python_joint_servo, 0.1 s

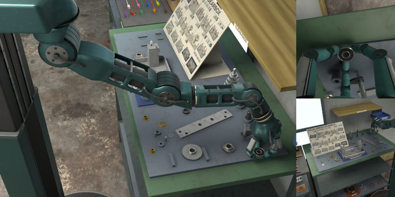R joints -3 55 37 -20 -56 -148, 706 4 887, 0 0 -100, -92 39 0, 36, tips 0 -26 152, 23 13 152, -22 13 152. Torso joints 679. Base. Camera 385 -923 1941, -5 75 -66, 100 6 -1
arm.servo_j([-0.057, 0.954, 0.650, -0.350, -0.986, -2.587])
arm.gripper.move(0.036)
arm.move_thumb(0.000, -0.026, 0.152)
arm.move_index(0.023, 0.013, 0.152)
arm.move_middle(-0.022, 0.013, 0.152)
torso.move(0.679)
base.move(0.000, 0.000, 0.000)

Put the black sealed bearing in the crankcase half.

arm.servo_j([-0.057, 0.952, 0.654, -0.350, -0.987, -2.588])
arm.gripper.move(0.020)
arm.move_thumb(0.000, -0.010, 0.145)
arm.move_index(0.002, 0.002, 0.141)
arm.move_middle(-0.001, 0.001, 0.141)
